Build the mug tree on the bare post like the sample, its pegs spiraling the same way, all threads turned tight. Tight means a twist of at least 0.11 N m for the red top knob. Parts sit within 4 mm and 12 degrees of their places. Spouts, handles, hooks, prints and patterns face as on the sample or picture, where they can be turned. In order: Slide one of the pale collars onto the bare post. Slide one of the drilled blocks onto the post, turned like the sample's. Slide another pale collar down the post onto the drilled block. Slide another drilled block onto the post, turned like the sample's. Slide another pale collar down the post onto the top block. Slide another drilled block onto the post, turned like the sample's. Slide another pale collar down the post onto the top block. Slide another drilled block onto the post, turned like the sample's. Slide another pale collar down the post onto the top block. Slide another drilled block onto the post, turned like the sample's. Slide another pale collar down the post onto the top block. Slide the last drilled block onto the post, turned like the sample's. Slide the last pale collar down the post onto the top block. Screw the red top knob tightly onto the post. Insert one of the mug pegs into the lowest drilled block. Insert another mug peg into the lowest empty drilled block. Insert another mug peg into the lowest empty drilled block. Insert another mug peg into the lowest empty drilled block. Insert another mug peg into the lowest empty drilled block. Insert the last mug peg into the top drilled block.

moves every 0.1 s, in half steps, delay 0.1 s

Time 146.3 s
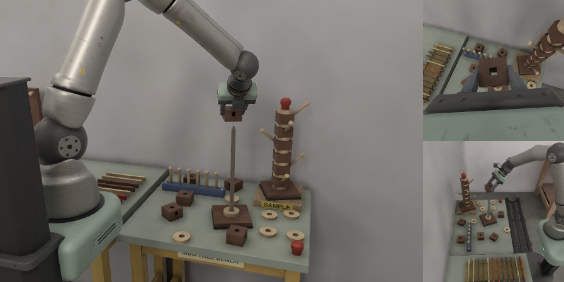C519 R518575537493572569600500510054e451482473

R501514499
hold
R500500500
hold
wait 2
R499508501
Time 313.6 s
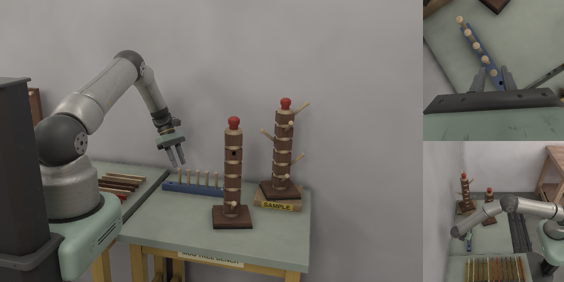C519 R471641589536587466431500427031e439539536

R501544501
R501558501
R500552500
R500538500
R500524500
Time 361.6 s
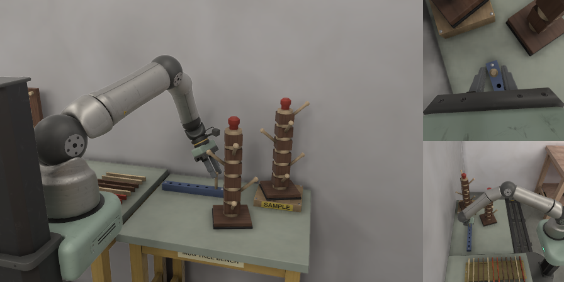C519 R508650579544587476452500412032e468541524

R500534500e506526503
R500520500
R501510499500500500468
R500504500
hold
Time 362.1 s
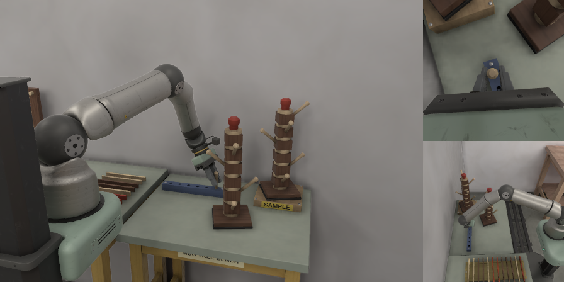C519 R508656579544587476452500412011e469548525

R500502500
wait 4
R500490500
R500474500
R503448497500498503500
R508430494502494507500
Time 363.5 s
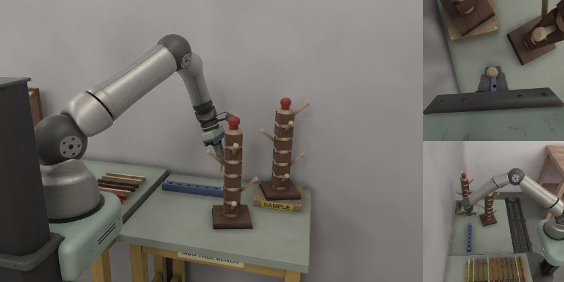C519 R515629574533594488465500406009e475526510

R533410471506482522500
R530410471507482525500
R531412466507482525500
R534416461504482525500
R532418454502482527500
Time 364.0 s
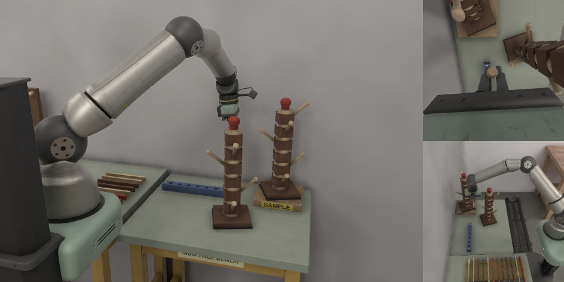C519 R523604565512599498482500402009e484514489

R534422447504484528500
R536426441502486530500e531508447
R536432435501486531500
R534440431501488531500
R532446431501490528500
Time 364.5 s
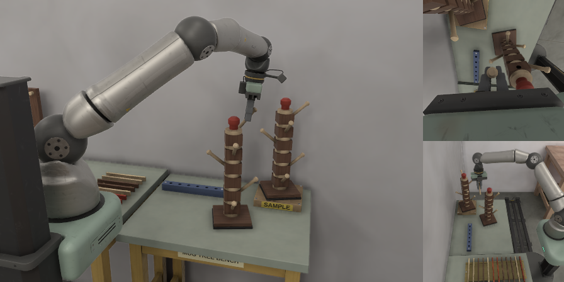C519 R533583549485599501496500400009e492514474

R529456437499490524500
R521470454499494518500
R512482470498496511500
R504492487497498506500
R501498499
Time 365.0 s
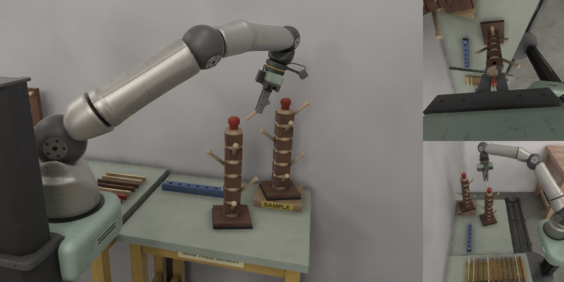C519 R539573535467595499503500400009e496519470

hold
hold
hold
R501512501
R503526500
R503538500
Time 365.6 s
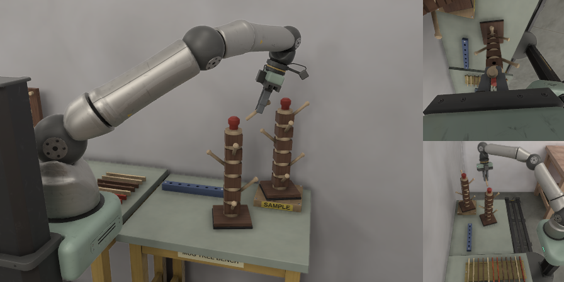C519 R539574536467594499503500400009e497519470

R503544500
R499540499
R494530500
R489518500
R487514499
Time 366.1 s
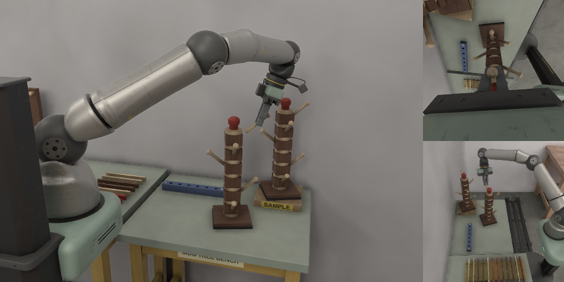C519 R539584536467594499503500400009e498522469

R486512498
R484512499
R483512501
R483514501
R486512500
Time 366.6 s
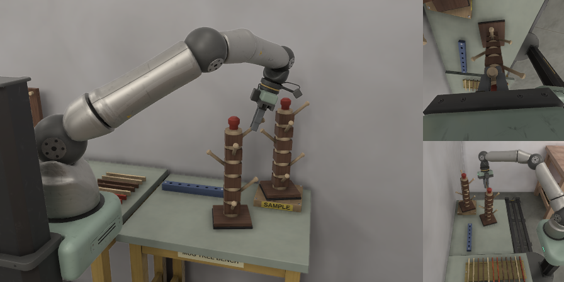C519 R534588535467594499503500400009e498520466

R489510500
R490508499
hold
R497502500
hold
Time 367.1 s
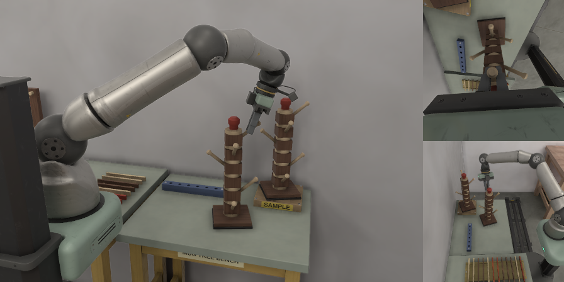C519 R532590535467594499503500400009e497519465

hold
R500500500
hold
hold
hold
R500500500500500500523
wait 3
R501496501
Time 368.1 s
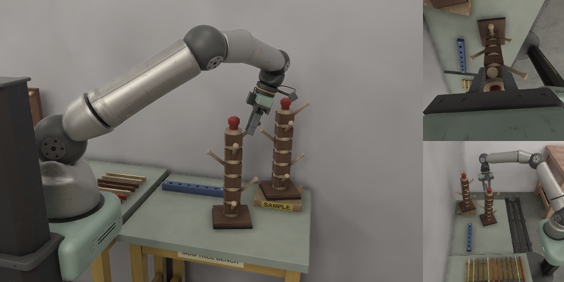C519 R532590535467594499503500400032e497519465

R507488501
R516472501
R527448501
R530428500500500500527
R521420501
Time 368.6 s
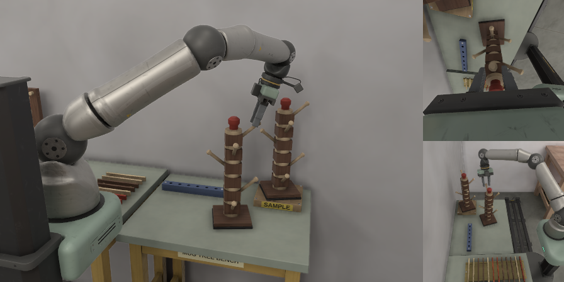C519 R536581535467594499503500400038e497519467

R511426500
R503446500
R501470501
hold
R500498500
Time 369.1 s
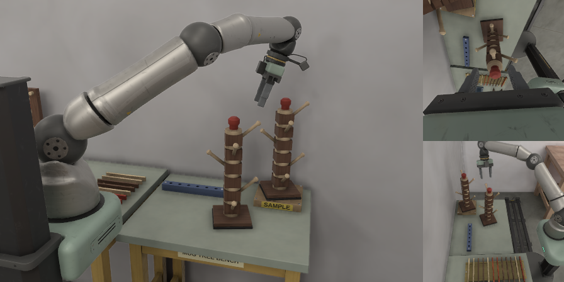C519 R539566536467594499503500400059e495517472

hold
hold
hold
hold
R501502499
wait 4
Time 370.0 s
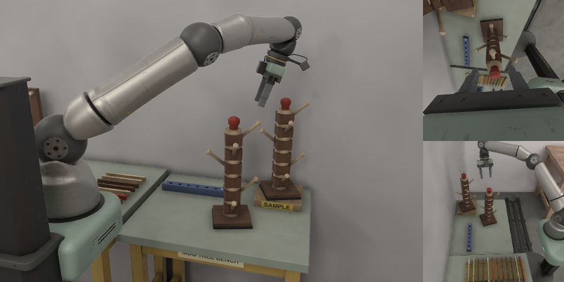C519 R539567535467594499503500400059e495517472

hold
hold
hold
hold
hold
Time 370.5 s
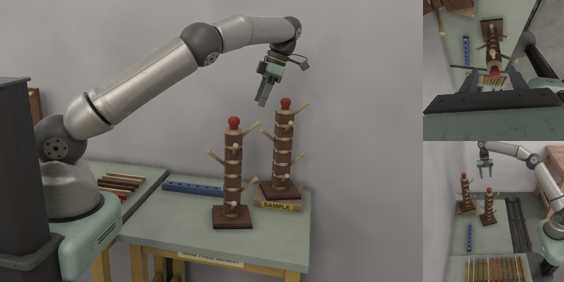C519 R539567535467594499503500400059e495517472

done
